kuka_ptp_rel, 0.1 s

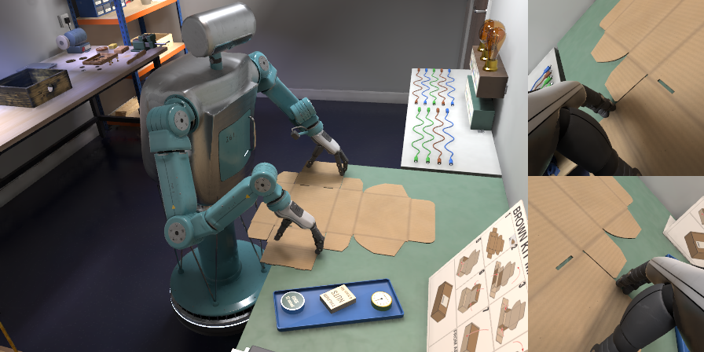R joints 29 26 -10 123 28 -102 14, 485 -244 785, -14 -2 -99, 97 18 -14, 96, tips 15 -12 123, 21 106 124, 4 105 125. L joints 38 30 -45 138 15 -115 64, 413 152 784, -13 -2 -99, -98 -17 13, 96, tips 15 12 123, 21 -106 124, 5 -107 125. Torso joints 192. Base. Camera 897 -1081 1582, -44 73 -52, 88 47 -8

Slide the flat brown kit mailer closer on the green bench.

R: PTP_REL {A1 2.50, A2 0.51, A3 0.20, A4 -0.09, A5 1.56, A6 -2.09, A7 0.50}
L: PTP_REL {A1 6.05, A2 3.15, A3 -3.01, A4 0.65, A5 6.28, A6 -0.04, A7 4.93}
